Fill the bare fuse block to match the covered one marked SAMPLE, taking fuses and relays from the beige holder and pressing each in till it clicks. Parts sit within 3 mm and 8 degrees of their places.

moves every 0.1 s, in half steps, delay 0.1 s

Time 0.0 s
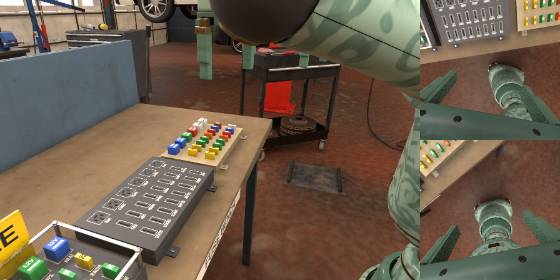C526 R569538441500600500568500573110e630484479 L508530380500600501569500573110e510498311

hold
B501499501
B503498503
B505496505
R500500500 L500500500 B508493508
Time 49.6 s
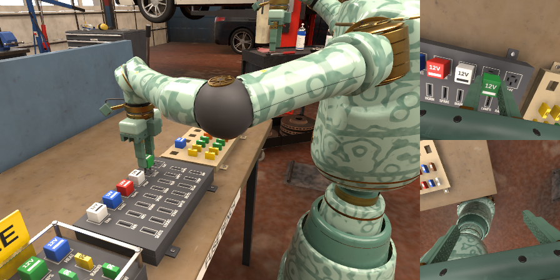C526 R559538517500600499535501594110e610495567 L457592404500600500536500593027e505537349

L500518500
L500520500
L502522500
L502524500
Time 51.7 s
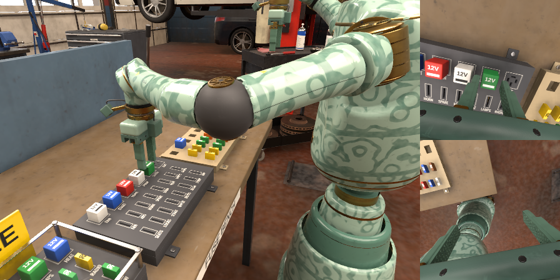C526 R559538517500600499535501594110e610495567 L458592405499600500536500593036e505537349

L523474563
L530488583
L534496596
L538500600
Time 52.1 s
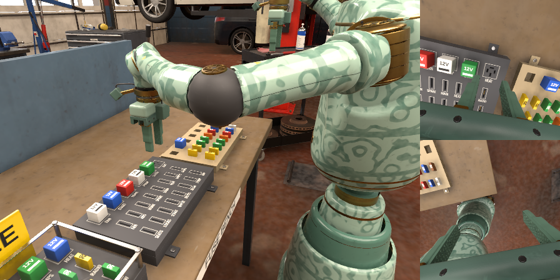C526 R559538517501600499535501594110e610495567 L462586417499600500536500593036e502534356

L538500598
L536506594
L532514585
L527524569
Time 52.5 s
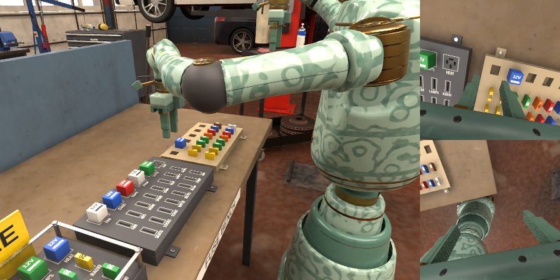C526 R559538517501600499535500594110e610495567 L469586436500600500536500593036e498534371

L520532549
L513532525
L504526508
hold
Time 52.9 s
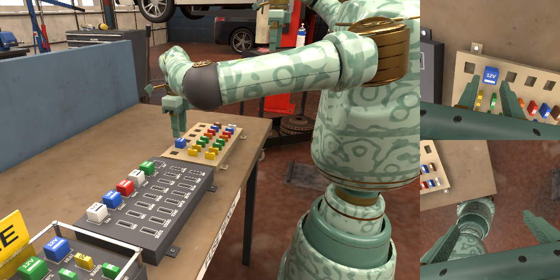C526 R559538517500600499535501594110e610495567 L474593449500600500535500594036e498537381

L502504500
hold
hold
L500506498
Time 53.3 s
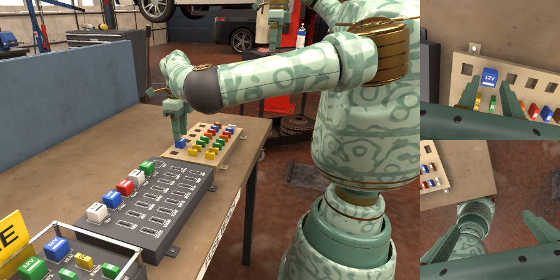C526 R559538517500600499535501594110e610495567 L475595450500600500536500593036e498539381

L500514498
L500524498
L500528498
L500524500
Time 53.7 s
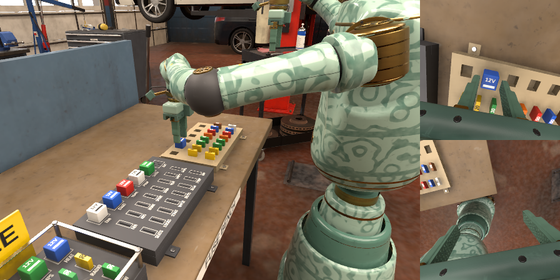C526 R559538517500600499535501594110e610495567 L474598449500600500536500593036e498540381

L500514500
hold
hold
hold
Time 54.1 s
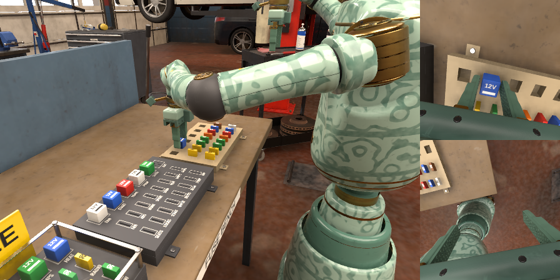C526 R559538517500600499535501594110e610495567 L474601449500600500536500593036e499543381

L500500500500500500464
hold
hold
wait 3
L502484500
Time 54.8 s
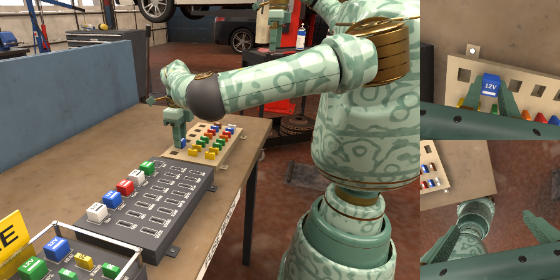C526 R559538517500600499535501594110e610495567 L474601449500600500536500593027e499542381

L502464498
L498442494
L495432488
L487438469
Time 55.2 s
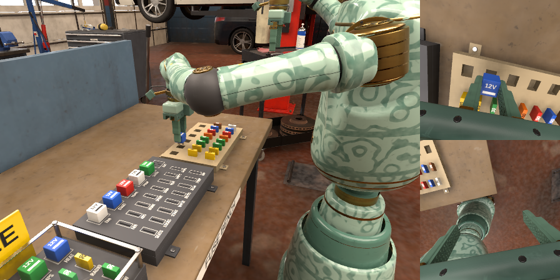C526 R559538517501600499535501594110e610495567 L474594449500600500536500593027e498539380

L480452445
L471472421e507494436
L466488404
L464502402
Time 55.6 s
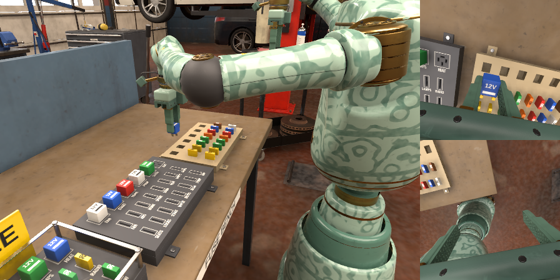C526 R559538517500600499535501594110e610495567 L470584438499600501536500593027e498533371

L466508408
L473522427
L482532447
L491532470
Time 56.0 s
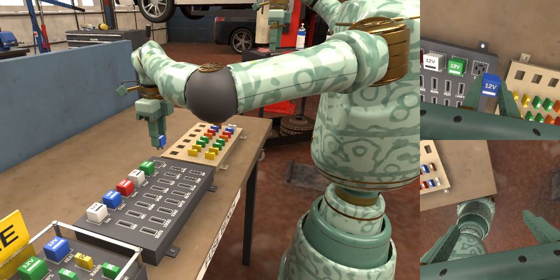C526 R559538517500600499535501594110e610495567 L463586419500600501536499593027e501535357

L497526486500498500500
L500514496
L500504500
hold
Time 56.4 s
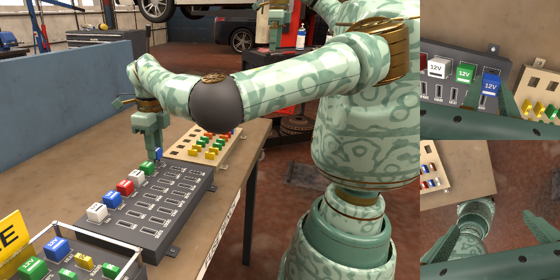C526 R559538517500600499535501594110e610495567 L461592415500600500535500594027e503538355

hold
L502506500
L502512502500502500500
L502516502
L502518500
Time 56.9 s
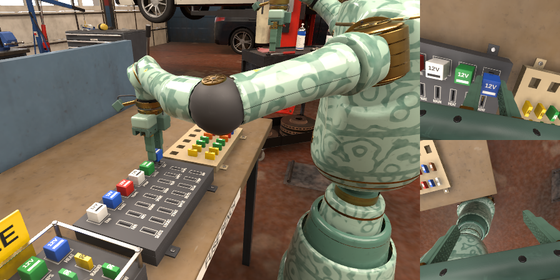C526 R559538517500600499535501594110e610495567 L461594415500600500535500594027e503538355

L502520500
L502524500
L502524500
L502522500
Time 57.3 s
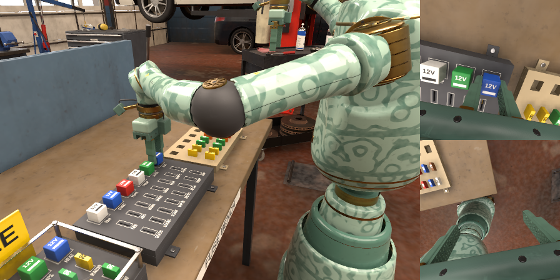C526 R559538517500600499535501594110e610495567 L461596415499600500536500593027e503540356

L502514500
L502504500
L502500500
L502496500
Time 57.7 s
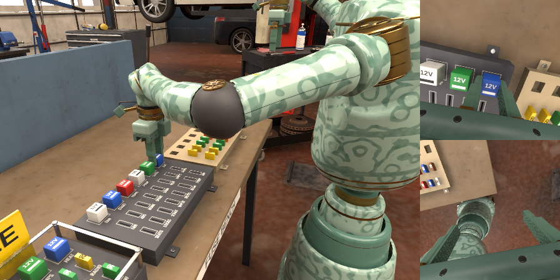C526 R559539517500600499535501594110e610495567 L461597415500600500536500593027e503540356

hold
hold
L502498500500500500510
L502498500500500500509
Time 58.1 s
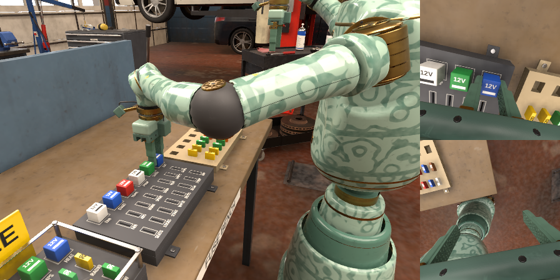C526 R559538517501600499535501594110e610495567 L461597415500600500536500593027e503540355

hold
L500498500
L500484500
L502470500
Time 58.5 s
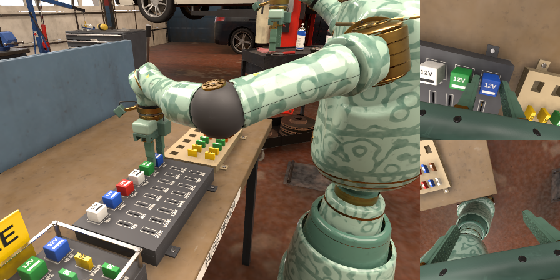C526 R559538517500600499535501594110e610495567 L461597415500600500536500593036e503540356

L504458502
L512454511
L527462529
L542474550500500498484
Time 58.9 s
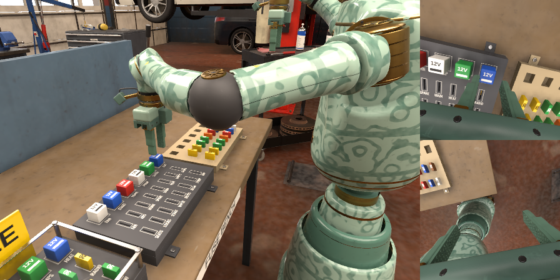C526 R559538517500600499535501594110e610495567 L462589416500600500536500593036e502536355

L555486566
L565496573
L569500577
L569504577
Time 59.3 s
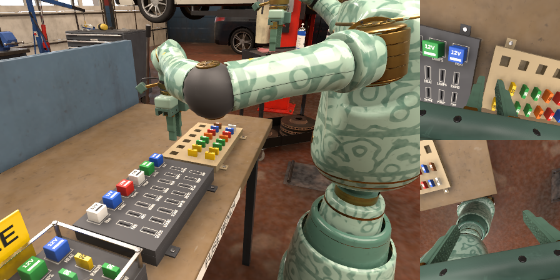C526 R559538517501600499535501594110e610495567 L475586431500600500536500593020e500534362

L563510573
L555516564500500500500
L542526548e498522540
L529536531
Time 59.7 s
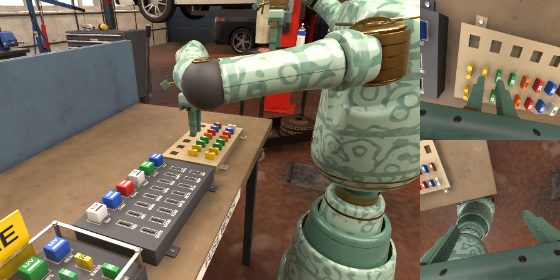C526 R559538517501600499535501594110e610495567 L488589446500600500536500593020e498534373

L515534515
L506526502
L502514498
hold
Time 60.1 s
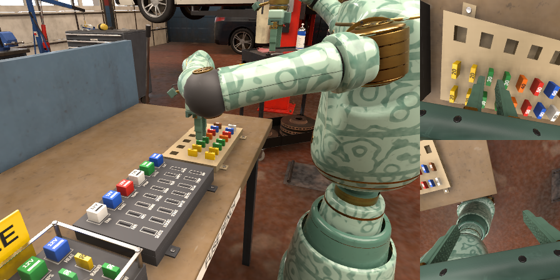C526 R559538517500600499535501594110e610495567 L491595449500600500536500593020e498539377

hold
L500506500
L500516500
L500522500
L500524500
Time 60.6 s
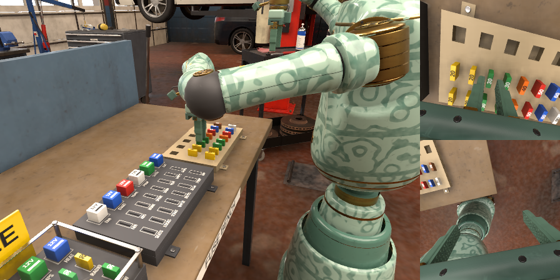C526 R559538517500600499535501594110e610495567 L491597449500600500536500593020e499541377

L500518500
L502512500
L502506498
hold
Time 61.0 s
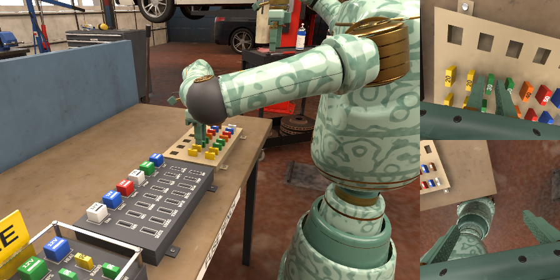C526 R559538517500600499535501594110e610495567 L491601449500600500536500593020e499543377

hold
L500498500500500502480
hold
hold
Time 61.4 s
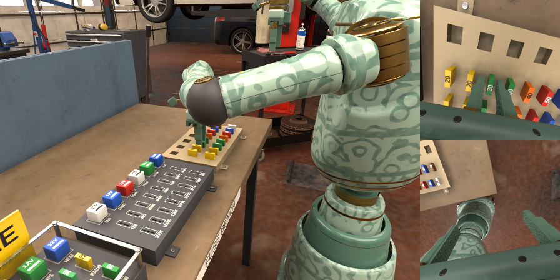C526 R559538517500600499535501594110e610495567 L491602449500600500536500593020e499543377

hold
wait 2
L500482500
L500462500
L500442496
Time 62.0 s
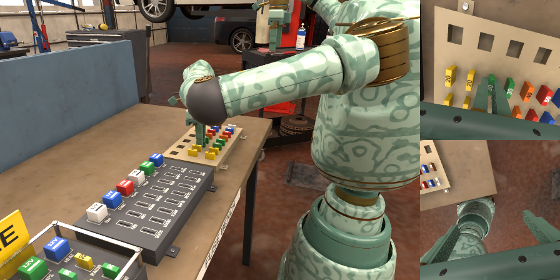C526 R559538517501600499535501594110e610495567 L491600449499600500536500593008e499543377

L497432486
L488440463
L477454439500500498500
L470474417
